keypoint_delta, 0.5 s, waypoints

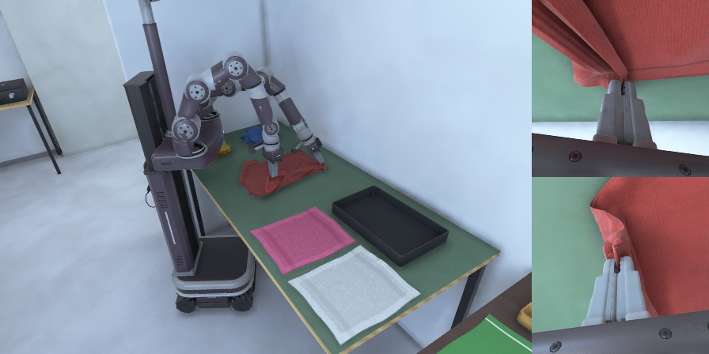R -22 750 1263, 0 100 0, -48 0 88, 4. L 217 815 1470, 48 88 3, -7 1 100, 2. Base. Camera 1629, -4 52 85, 100 7 0

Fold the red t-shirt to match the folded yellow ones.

R478513535497500504501500496 L501499500499501505499501496 B500501499
